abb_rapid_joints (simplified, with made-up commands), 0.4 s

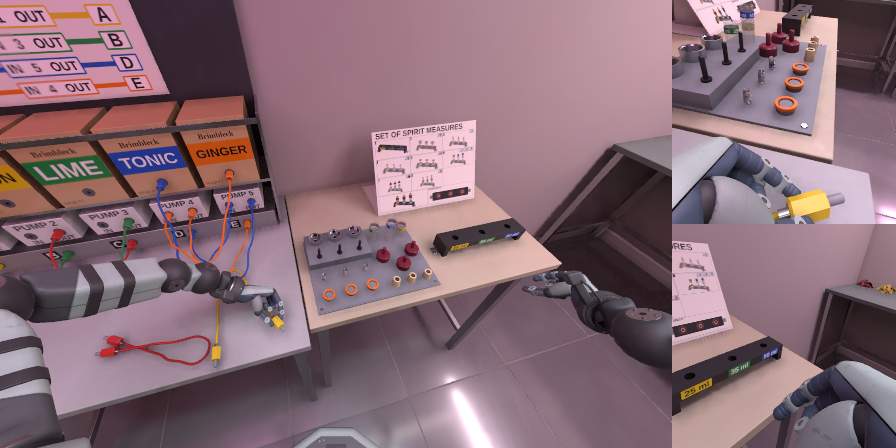R joints 140 112 65 136 76 29 -4, 411 -416 192, 52 37 -77, 57 -82 0, 16, tips 13 19 105, 13 60 105, 6 36 62, -9 34 56. L joints 102 52 42 101 14 -32 -52, 405 154 33, -59 -45 -67, -74 63 24, 5, tips 12 -26 104, 15 -51 105, 5 -37 57, -8 -34 51. Torso joints 810. Base. Head 0 45. Camera 135 -1 646, 71 0 -71, 0 -100 0
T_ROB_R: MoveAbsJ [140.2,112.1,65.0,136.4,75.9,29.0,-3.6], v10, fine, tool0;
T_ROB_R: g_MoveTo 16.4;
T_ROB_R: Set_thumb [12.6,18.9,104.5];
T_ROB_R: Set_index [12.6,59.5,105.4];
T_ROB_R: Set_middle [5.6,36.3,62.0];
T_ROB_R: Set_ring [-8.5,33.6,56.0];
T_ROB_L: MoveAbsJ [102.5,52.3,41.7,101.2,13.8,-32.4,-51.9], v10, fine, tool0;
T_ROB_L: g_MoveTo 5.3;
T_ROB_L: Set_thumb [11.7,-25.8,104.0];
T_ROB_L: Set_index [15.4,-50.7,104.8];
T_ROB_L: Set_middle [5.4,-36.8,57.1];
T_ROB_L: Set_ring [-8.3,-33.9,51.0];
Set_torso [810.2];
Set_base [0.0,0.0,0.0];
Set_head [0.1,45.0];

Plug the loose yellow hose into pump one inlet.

T_ROB_R: MoveAbsJ [140.2,112.1,64.9,136.4,75.8,29.0,-3.7], v10, fine, tool0;
T_ROB_R: g_MoveTo 16.8;
T_ROB_R: Set_thumb [12.5,19.0,104.5];
T_ROB_R: Set_index [12.6,59.8,105.2];
T_ROB_R: Set_middle [5.5,36.4,62.1];
T_ROB_R: Set_ring [-8.5,33.5,56.7];
T_ROB_L: MoveAbsJ [105.2,53.5,41.6,103.3,15.0,-32.8,-50.9], v50, fine, tool0;
T_ROB_L: g_MoveTo 0.0;
T_ROB_L: Set_thumb [14.8,-40.0,100.0];
T_ROB_L: Set_index [15.5,-37.5,100.5];
T_ROB_L: Set_middle [5.5,-36.8,54.3];
T_ROB_L: Set_ring [-8.3,-34.4,48.4];
